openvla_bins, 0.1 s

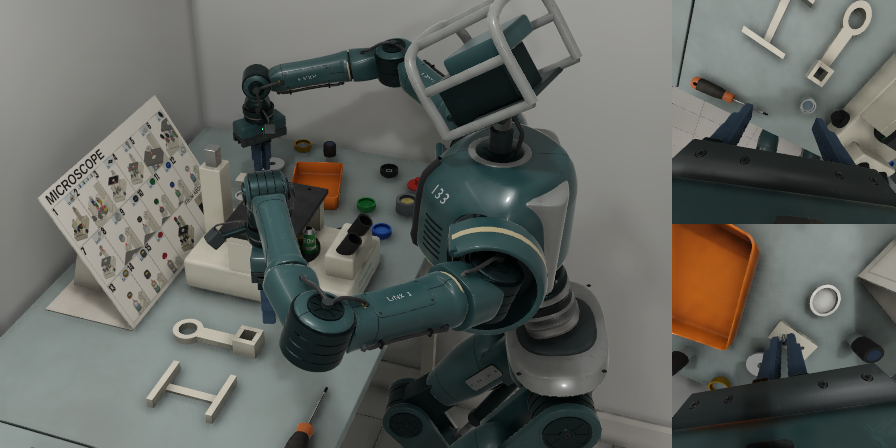R -167 -133 2152, 1 82 57, -84 31 -44, 10. L -106 122 1563, 1 83 56, 3 -56 83, 84. Base. Camera 1161, -1 -82 -56

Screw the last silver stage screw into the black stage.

134 126 112 128 104 112 0 128 128 128 128 128 128 194 128 128 128
